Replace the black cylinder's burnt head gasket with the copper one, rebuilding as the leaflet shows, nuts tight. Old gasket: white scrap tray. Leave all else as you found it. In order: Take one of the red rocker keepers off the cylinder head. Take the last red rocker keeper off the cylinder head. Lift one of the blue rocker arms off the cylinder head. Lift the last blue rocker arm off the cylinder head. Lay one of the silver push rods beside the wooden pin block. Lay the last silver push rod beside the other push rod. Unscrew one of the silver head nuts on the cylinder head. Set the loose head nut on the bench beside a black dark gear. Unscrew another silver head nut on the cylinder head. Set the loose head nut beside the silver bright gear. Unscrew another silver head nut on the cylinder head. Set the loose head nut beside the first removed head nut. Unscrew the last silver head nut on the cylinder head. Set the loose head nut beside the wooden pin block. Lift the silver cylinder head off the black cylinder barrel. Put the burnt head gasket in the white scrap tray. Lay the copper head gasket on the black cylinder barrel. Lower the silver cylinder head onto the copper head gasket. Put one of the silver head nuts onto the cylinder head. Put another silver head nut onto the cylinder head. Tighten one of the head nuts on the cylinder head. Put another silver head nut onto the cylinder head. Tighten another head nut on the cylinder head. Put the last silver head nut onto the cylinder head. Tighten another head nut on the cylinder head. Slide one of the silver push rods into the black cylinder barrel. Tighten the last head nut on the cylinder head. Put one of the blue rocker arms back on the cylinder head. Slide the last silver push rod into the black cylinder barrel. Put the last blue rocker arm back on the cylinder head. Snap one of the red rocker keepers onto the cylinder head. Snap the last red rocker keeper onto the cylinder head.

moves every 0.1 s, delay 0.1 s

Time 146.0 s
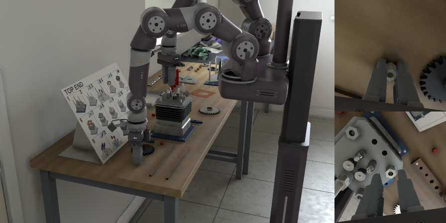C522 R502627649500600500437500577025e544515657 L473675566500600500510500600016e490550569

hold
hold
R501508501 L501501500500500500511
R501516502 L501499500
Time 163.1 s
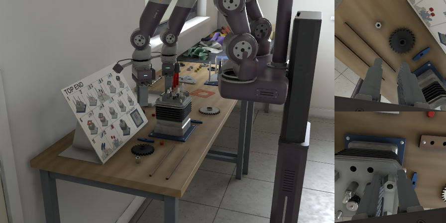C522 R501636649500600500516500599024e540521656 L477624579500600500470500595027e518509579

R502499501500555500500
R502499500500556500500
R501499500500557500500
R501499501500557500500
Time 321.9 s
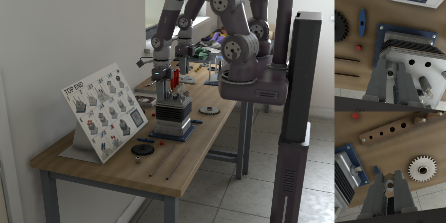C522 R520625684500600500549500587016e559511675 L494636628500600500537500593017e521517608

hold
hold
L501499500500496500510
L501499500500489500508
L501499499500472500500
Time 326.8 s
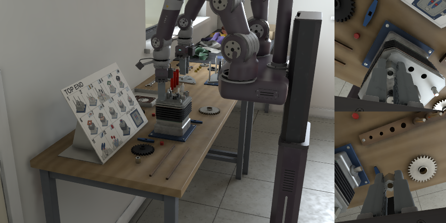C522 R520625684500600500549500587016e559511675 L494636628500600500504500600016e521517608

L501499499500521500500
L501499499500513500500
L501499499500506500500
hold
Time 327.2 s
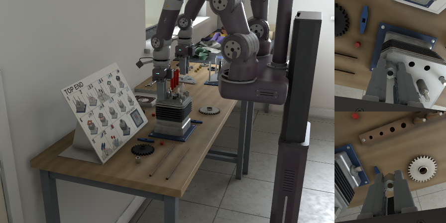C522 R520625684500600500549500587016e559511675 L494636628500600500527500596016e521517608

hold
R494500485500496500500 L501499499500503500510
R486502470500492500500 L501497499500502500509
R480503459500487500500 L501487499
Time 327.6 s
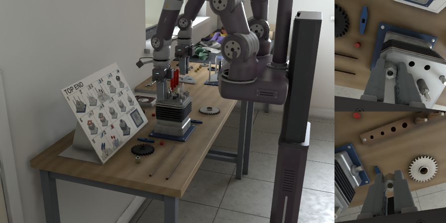C522 R519625682500600500547500588016e558512674 L494636628500600500529500596026e521517608

R477503453499482500500 L500476497
R478503450499477500500 L497468490
R479503450499475501500 L494466481500499500500
R483503456499481501500 L491475469500496500500
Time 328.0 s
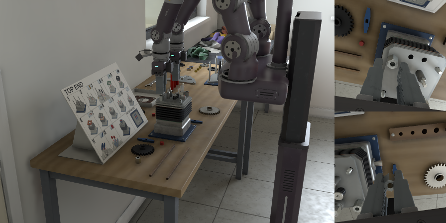C522 R508627664501600501522499597016e551515665 L493626626499600500530500595025e525511604

R487502466499489501500 L487487459499493499503
R493501481 L485495456499489499500
L484500456499484500500
L485504456499477500500
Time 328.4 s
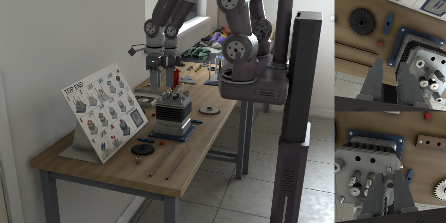C522 R502628649500600501504499600016e547519657 L487619610500600501520499598025e526507594

L487506458499473501500
L490506465499478501500
R501499500 L493505473499486500500
L497503485499493500500
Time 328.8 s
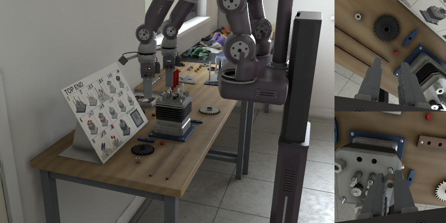C522 R502628649500600500504500600016e547519657 L481622593500600501487499599028e521508585

hold
hold
hold
hold
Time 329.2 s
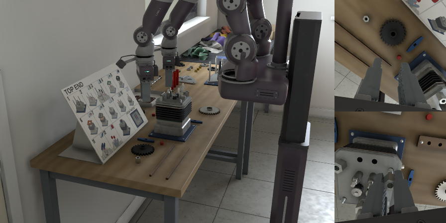C522 R502628649500600500504500600016e547519657 L480623589500600500481500598028e520509584

hold
R502499501
hold
hold
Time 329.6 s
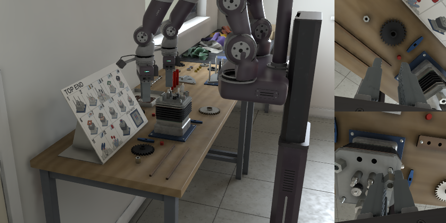C522 R502628649500600500504500600016e547519657 L480623589500600500481500598028e520509584

hold
R501507500
R501514500
R501513500
R501509501
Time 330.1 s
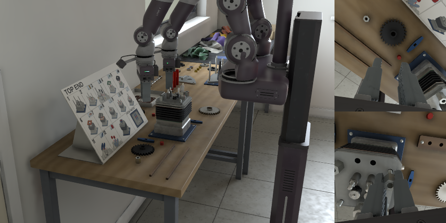C522 R502632649500600500504500600016e545520657 L480623589500600500481500598028e520509584

R501504501
hold
hold
R502502500 L501500500500485500500
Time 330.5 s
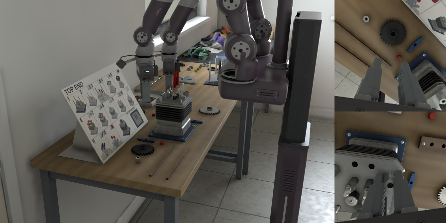C522 R502634649500600500504500600016e544522657 L480623589500600500481500598028e520509584

R501504500500502500500 L501501499500468500500
R501503500500511500500 L501502498499458500500
R502500501500524500500 L500503497499452500500
R502500501500539500500 L500504496500449501500
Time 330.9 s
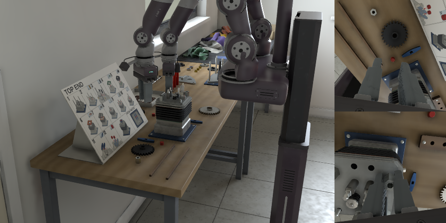C522 R502635649500600500511500599016e543523657 L480624588500600500444500583028e519509584

R502500501500551500500 L500505495500448501500
R502500501500556500500 L500506495499449500500
R502500501500557500500 L500507495499449500500
R502500501500557500500 L500507494500449500500
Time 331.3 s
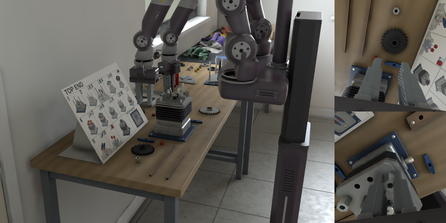C522 R502635649500600500573500569016e543523657 L479626586500600500402500519028e518511583

R502500501500556500500 L499507493500449500500
R502500501500556499500 L499508493499448500500
R502500501500557499500 L499508493499448500500
R502500501500557499500 L499508493500449500500
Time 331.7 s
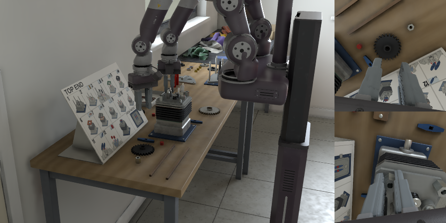C522 R502635649500600500599500490016e543522657 L478630583500600500417500444028e515513581

R502500501500557499500 L500509493500449501500
R502500501500557499500 L499509493499449501500
R502500501500556499500 L499509493499448500500
R502500501500556499500 L499510493500448500500
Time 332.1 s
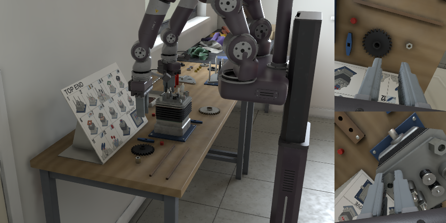C522 R502635649499600500557500418016e543522657 L477634579500600500480500402028e512516579

R503500501500557499500 L499511493500449500500
R503500501500557499500 L499512492499449500500
R503500501500557499500 L499513492499449500500
R503500501500557499500 L499514493500449501500
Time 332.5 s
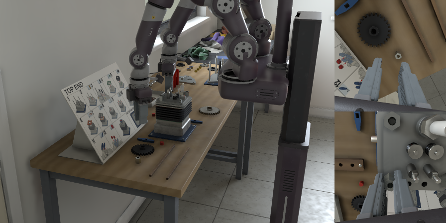C522 R502635649499600500475500403016e543522657 L476640576500600500556500417028e508521577

R502500501500556499500 L499515493499448501500
R502500501500556499500 L500516492499448500500
R502500501499557499500 L499516492500449501500
R502500501499557500500 L499516493500449501500
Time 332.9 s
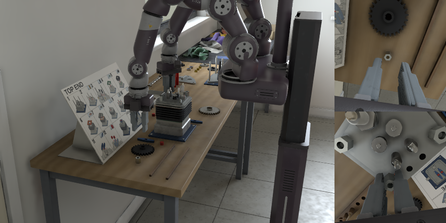C522 R502635649500600501410500456016e543522657 L475647572500600500598500481028e503526574

R502499500500557500500 L499516493499449500500
R502499500500557499500 L499516494499449500500
R502499500499556500500 L499515494499448501500
R502499501500556500500 L500514494499448501500
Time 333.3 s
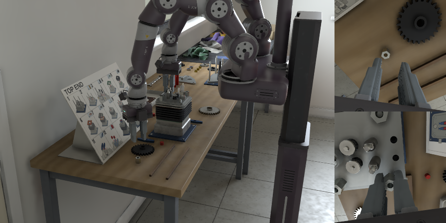C522 R502636649500600500408500540016e543522656 L474655569500600500583500555028e499533571

R502499501500553500500 L500512495500450500500
R502499501500533500500 L500509497500458500500
R502499501500511500500 L500506499499468501500
L501502500499482501500
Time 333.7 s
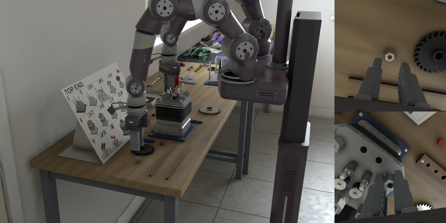C522 R502636649500600500456500590016e543522657 L473661566500600501525499597028e497538569

hold
L502499500500499500500
hold
R502499501500499500510 L501500501
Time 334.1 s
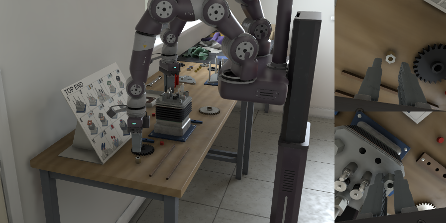C522 R502636649500600500458500591016e543522657 L473662566500600500509500600028e497539569

R502499501500496500509 L502509501500499500500
R501499501500489500500 L503520501500497500500
R500499500499471500500 L502523501
R500499500499453500500 L500521501
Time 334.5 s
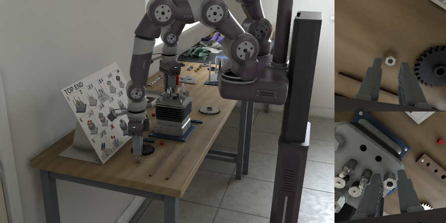C522 R502636649500600500451500587025e543522657 L473666566500600500507500600028e495543569

R501500501500445500500 L501516501
R501500501500443500500 L501510500
R502499500499443500500 L501504500
R502499500499444500500 L502501501500500500472
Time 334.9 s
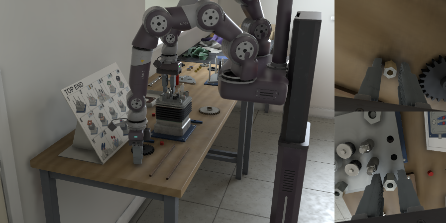C522 R502636649500600500404500527025e543522657 L473674566500600500506500600028e492550569

R501499501500444501500
R501499501500443501500
R501499501500443500500
R501499501500443500500
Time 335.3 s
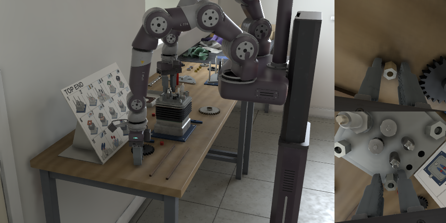C522 R502636649500600500416500445025e543522657 L473675566500600500506500600028e492550569

R501499500499444500500
R502499500499444500500
R502500501500443500500
R501500501500443500500
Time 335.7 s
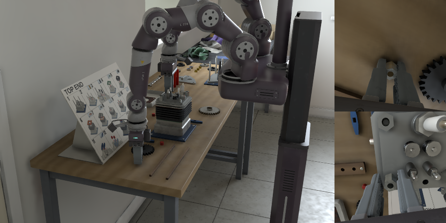C522 R502635649500600500487500401025e543522657 L473675566500600500506500600016e492550569

R501499501500443500500
R501499501500444501500
R502499501500444501500
R502499500500443500500
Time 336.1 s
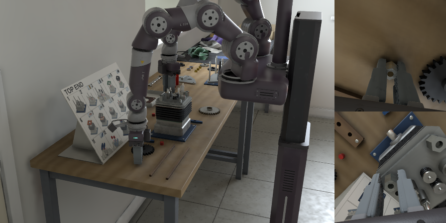C522 R502636649500600500567500426025e543522657 L473675566500600500506500600016e492550569

R501499500500443500500
R501499501500444500500
R501500501499444500500
R501500501499443500500
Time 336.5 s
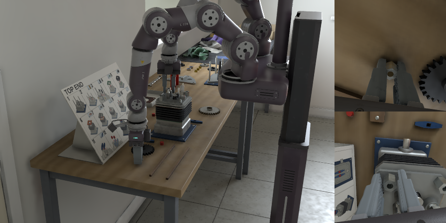C522 R502635649500600500600500502025e543522657 L473675566500600500506500600016e492550569

R501499501500443501500
R502499500500448501488
R502499500500471500500
R501499501500499500500
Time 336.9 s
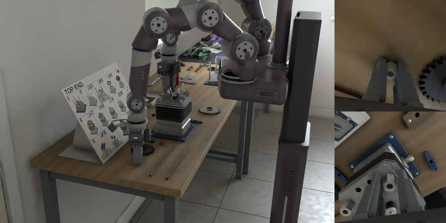C522 R502636649500600500565500576022e543522657 L473675566500600500506500600016e492550569

R502499501500528500500
R502499501500548500500
R502499501500555500496
R502499501500556500500
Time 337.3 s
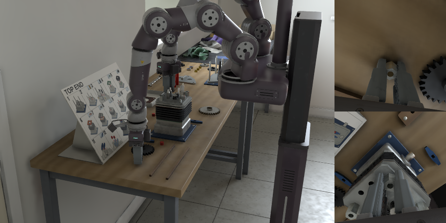C522 R502636649500600500586500551016e543522657 L473675566500600500506500600016e492550569

R502499501500557500500
R502499501500557499500
R502499501500557499500
R502499501500557500500
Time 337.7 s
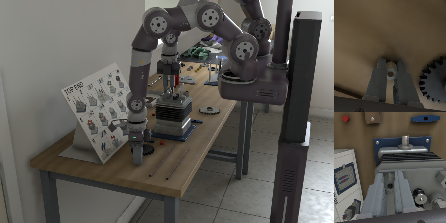C522 R502636649500600500595500468016e543522657 L473675566500600500506500600016e492550569

R502499501500556500500
R502499501500556499500e501502500
R502499501500557499500e502502501 Le497499500
R502499501500557499500
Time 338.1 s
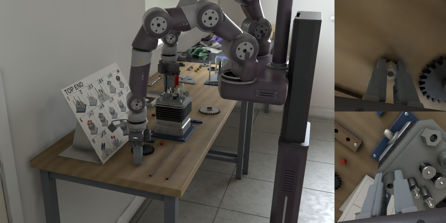C522 R502636649500600500538500407016e543522657 L473675566500600500506500600016e492550569

R502499501500556499500 L501499500
R502499501500556500500
R502499501500557500500
R502499501500557499500
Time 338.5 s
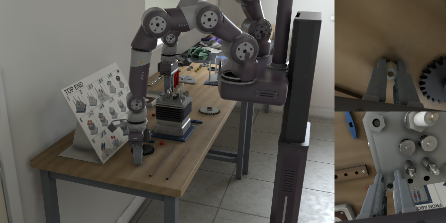C522 R502636649500600500455500411016e543523657 L473675566500600500506500600016e492550569

R502499501500557499500
R502498501500556500500
R502498501500556500500
R502498501500557499500
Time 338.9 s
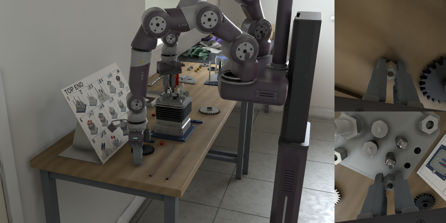C522 R502636649500600500403500477016e543522657 L473675566500600500506500600016e492550569

R502498501500557499500
R502498501500557499500
R502498501500557499500
R502498501501552499500
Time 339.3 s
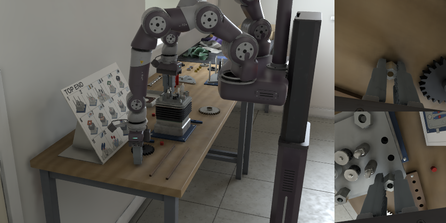C522 R502636649500600500419500559016e543522657 L473675566500600500506500600016e492550569

R502498501501532500500
R502498501500512500500
hold
hold
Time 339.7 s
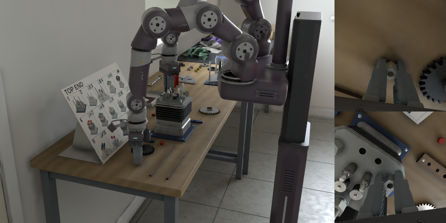C522 R502636649500600500458500591016e543522657 L473675566500600500506500600016e492550569

hold
hold
L502498501
L502498502
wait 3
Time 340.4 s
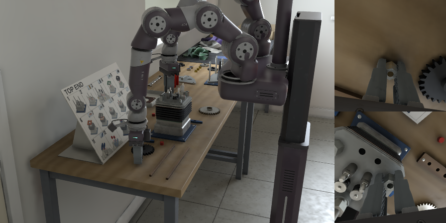C522 R502636649500600500459500591016e543522657 L473675566500600500506500600016e492550569

R502498501500495500510 L501487500
R502498501500488500508 L502474501500501501500
R502498501500470500500 L503464503500504500500
R501499501500453500500 L503459506500509500500
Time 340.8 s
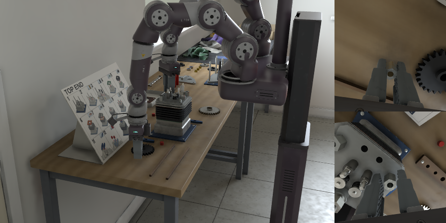C522 R502636649500600500446500584024e543522657 L474667567499600500508500600016e493545569

R501500501500445500500 L503456510500514500500
R501499500500443500500 L504454513500518499500
R501499500499443500500 L506453515500524499500
R501499501499444500500 L507453516500529499500
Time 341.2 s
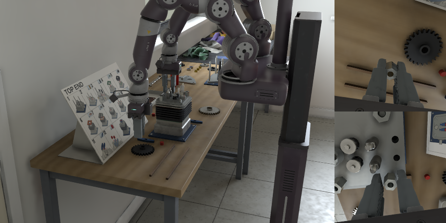C522 R502636649500600500401500517024e543522657 L475648571499600500530500595016e501529573

R502499501500444500500 L507454517500534499500
R502499501500443500500 L507458516500537499500
R501499500499443500500 L505466513501531499500
R501499500499444500500 L504475509501521499500
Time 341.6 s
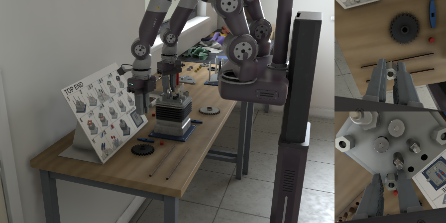C522 R502636649501600500423501436024e543522657 L478630577499600499573501569016e514514578

R501499500500444501500 L502487505500511500500
R501500501500443501500
R501500501500443500500 L501499501
R501499500500444500500
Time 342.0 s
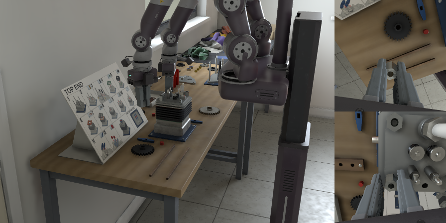C522 R502636649500600500498500400024e543522657 L478625579500600500582500558016e518510579

R501499500500444500500
R501499501500443500500
R501499501499443500500
R501499500499443500500
